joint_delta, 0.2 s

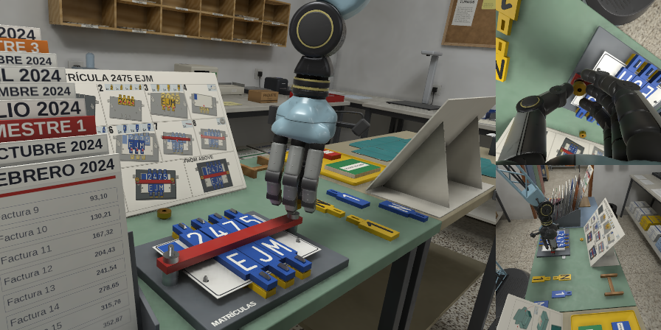R joints 12 41 27 120 -37 28 -88, 608 100 91, 0 2 -100, -64 77 2, 21, tips 0 -21 176, 30 13 176, 0 23 179, -30 13 177. Torso joints 625. Base. Camera 97 511 335, 82 -49 -29, -49 -87 9

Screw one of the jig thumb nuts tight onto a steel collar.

R497503497500497496503485t500504499i500502501m500489496r500502501
